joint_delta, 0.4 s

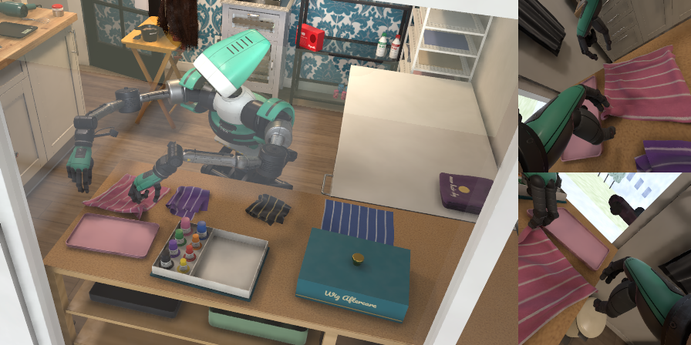R joints 107 32 -71 62 87 -59 -10, 763 -132 870, 11 9 -99, 79 60 14, 40, tips 15 19 124, 24 75 126, 7 74 125, -10 40 66, -21 39 60. L joints 117 36 -86 80 97 -62 -6, 672 75 866, 0 1 -100, -65 76 0, 40, tips 15 -19 124, 24 -75 126, 6 -74 125, -10 -40 66, -21 -39 59. Torso joints 89. Base. Camera 1556 1143 1993, -67 -46 -59, -60 79 7

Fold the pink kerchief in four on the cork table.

R533531474579454427635501t500500500i501501500m500500500r500500499l501500500 L505458520465558404382499t500500500i500500500m500500500r500500500l500500499 B500500500
